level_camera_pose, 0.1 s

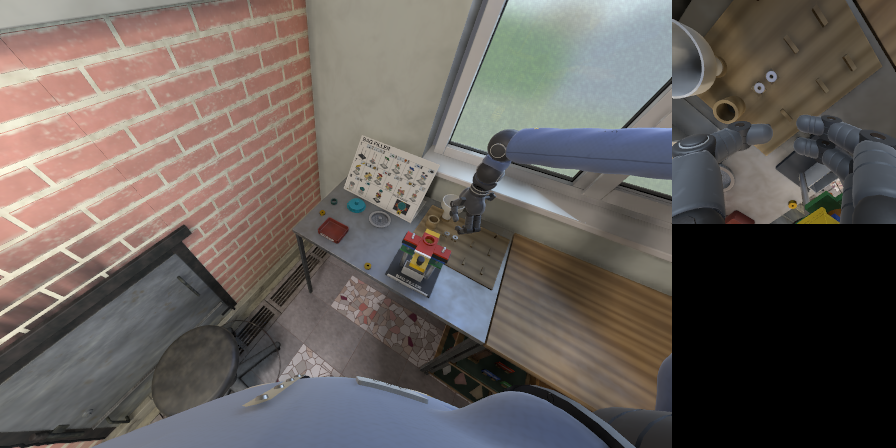R 493 731 602, 0 100 -1, 13 -1 -99, 26, tips 0 -25 158, 15 24 160, -15 23 160. Base. Head 2 50. Camera 1672, 0 77 64, 100 1 0
R623683400500600499513499401026t500500500i500500500m500500500 B500500500 E500500

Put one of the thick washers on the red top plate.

R630690405500600500483500401026
